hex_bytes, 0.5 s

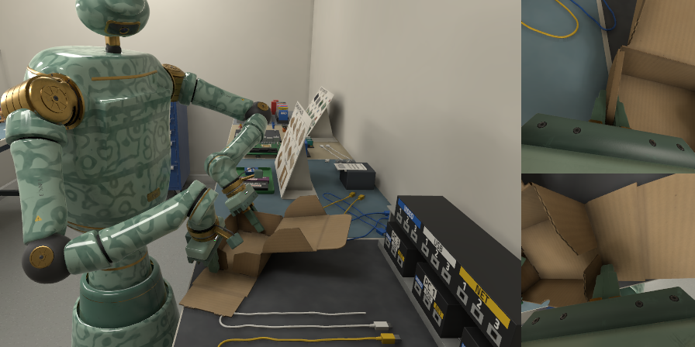R -105 515 768, 10 95 30, -31 32 -90, 0. L 8 511 971, 57 80 -20, -32 -2 -95, 9. Base. Camera 1340, 1 34 94, 100 -2 0

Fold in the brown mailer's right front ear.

7A05C88C17FA6C8806FF68008008008087FB805EF3800800800
